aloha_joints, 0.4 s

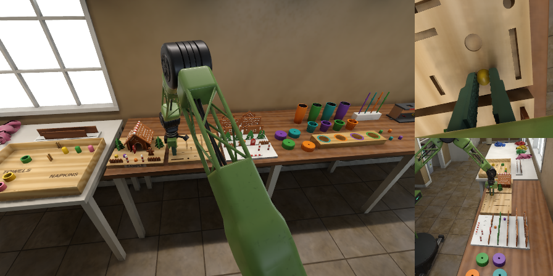R joints -19 51 93 -1 36 110, 883 286 12, 0 -1 -100, -100 0 0, 18. Torso joints 615. Base. Camera 27 185 757, 80 -9 -60, -11 -99 0
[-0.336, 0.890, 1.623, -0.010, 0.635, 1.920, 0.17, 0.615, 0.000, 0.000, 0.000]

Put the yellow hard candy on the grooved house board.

[-0.337, 0.892, 1.622, -0.010, 0.635, 1.920, 0.30, 0.615, 0.000, 0.000, 0.000]
